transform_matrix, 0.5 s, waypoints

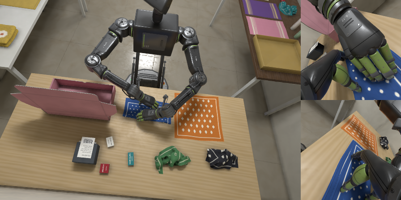R 460 9 17, 1 1 -100, 3 100 1, 96, tips 15 -12 123, 21 106 124, 4 106 126, -13 107 121, -28 105 102. L 555 7 20, 0 -3 -100, 3 100 -3, 96, tips 15 12 123, 21 -106 124, 4 -107 126, -13 -107 122, -28 -105 102. Base. Camera 931 -47 1082, -43 6 -90, -7 99 10
right matrix: -0.999 0.033 0.010 0.460 0.033 0.999 0.008 0.009 -0.009 0.008 -1.000 0.017; gripper: 0.096; thumb: 0.015 -0.012 0.123; index: 0.021 0.106 0.124; middle: 0.004 0.106 0.126; ring: -0.013 0.107 0.121; little: -0.028 0.105 0.102
left matrix: -1.000 0.030 0.002 0.555 0.030 0.999 -0.030 0.007 -0.003 -0.030 -1.000 0.020; gripper: 0.096; thumb: 0.015 0.012 0.123; index: 0.021 -0.106 0.124; middle: 0.004 -0.107 0.126; ring: -0.013 -0.107 0.122; little: -0.028 -0.105 0.102
base: 0.000 0.000 0.000

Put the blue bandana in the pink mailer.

right matrix: -0.999 0.034 0.012 0.459 0.034 0.999 0.009 0.009 -0.011 0.009 -1.000 0.009
left matrix: -1.000 0.030 0.001 0.554 0.030 0.999 -0.018 0.007 -0.001 -0.018 -1.000 0.012
